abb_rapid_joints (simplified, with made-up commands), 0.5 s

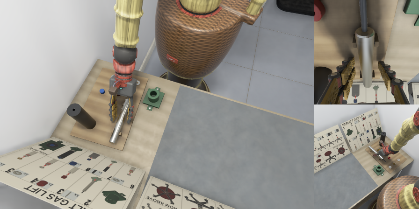R joints 12 -6 95 73 -56 -22 -154, 540 -23 40, 53 20 -82, -35 94 0, 54. Torso joints 285. Camera 653 258 752, -32 -25 -92, -59 81 -1
MoveAbsJ [12.2,-6.1,95.2,73.0,-55.9,-21.6,-154.1], v10, fine, tool0;
g_MoveTo 54.3;
Set_torso [284.9];

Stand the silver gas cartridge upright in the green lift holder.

MoveAbsJ [12.2,-5.9,95.1,72.9,-56.0,-21.5,-154.0], v10, fine, tool0;
g_MoveTo 0.2;
